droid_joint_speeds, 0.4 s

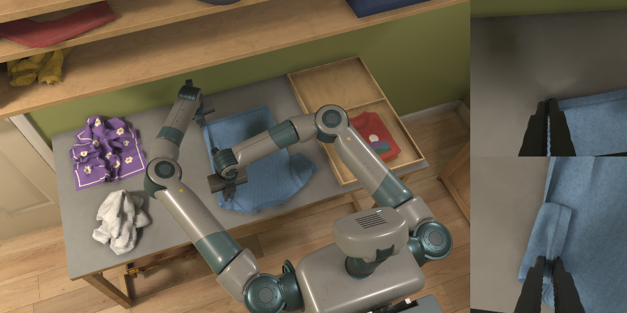R joints 100 -12 -100 85 -79 79 -86, 482 217 816, 0 0 -100, 3 -100 0, 14. L joints 100 28 -109 64 104 -67 36, 814 224 825, 21 -14 -97, 3 -99 15, 5. Torso joints 553. Base. Camera -106 368 2191, 47 -14 -87, -30 -95 -1

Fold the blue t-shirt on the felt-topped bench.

[0.00, 0.00, 0.00, 0.00, 0.00, 0.00, 0.00, 0.95, 0.00, 0.00, 0.00, 0.00, 0.00, 0.00, 0.00, 0.95, 0.000, 0.000, 0.000, 0.000]
